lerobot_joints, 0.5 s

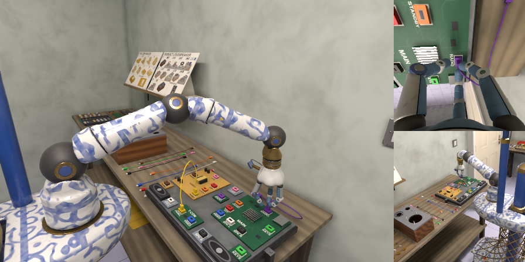R joints 6 64 -41 58 40 66 -12, 634 -262 92, 7 -3 -100, 85 -52 8, 14, tips 0 -27 146, 7 3 148, -9 4 146. Torso joints 564. Base. Camera 17 -637 588, 57 75 -33, 80 -60 2
{"j1.pos": 6.4, "j2.pos": 64.2, "j3.pos": -41.0, "j4.pos": 57.6, "j5.pos": 40.3, "j6.pos": 66.0, "j7.pos": -11.5, "grip.pos": 10, "thumb_x.pos": 0.0, "thumb_y.pos": -27.3, "thumb_z.pos": 146.1, "index_x.pos": 7.3, "index_y.pos": 3.2, "index_z.pos": 148.0, "middle_x.pos": -8.7, "middle_y.pos": 3.8, "middle_z.pos": 146.2, "t1.pos": 563.8, "forward.pos": 0.0, "left.pos": 0.0, "turn_left.pos": 0.0}

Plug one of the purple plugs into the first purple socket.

{"j1.pos": 6.0, "j2.pos": 63.4, "j3.pos": -41.0, "j4.pos": 58.0, "j5.pos": 40.1, "j6.pos": 66.4, "j7.pos": -11.4, "grip.pos": 1, "thumb_x.pos": 0.0, "thumb_y.pos": -31.8, "thumb_z.pos": 146.8, "index_x.pos": 3.4, "index_y.pos": 2.3, "index_z.pos": 146.9, "middle_x.pos": -3.9, "middle_y.pos": 3.7, "middle_z.pos": 144.2, "t1.pos": 563.8, "forward.pos": -0.1, "left.pos": 0.0, "turn_left.pos": 0.0}
